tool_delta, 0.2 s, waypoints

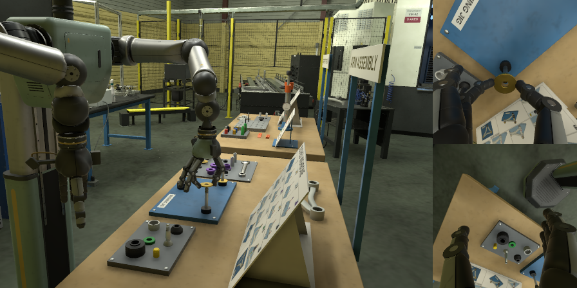R -316 350 751, -1 100 0, -45 -1 89, 126, tips 0 -75 145, 23 74 147, 0 74 147, -23 74 147. L -20 390 1045, 1 100 -3, 90 1 45, 36, tips 0 28 145, 23 -79 145, 0 -26 146, -23 -77 145. Base. Camera 499, 1 24 97, 100 -3 0

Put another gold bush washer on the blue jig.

R501499500i500500500m500500500r500500500 L500499507500500500485t500491498i500500500m500513496r500500500 B500500500
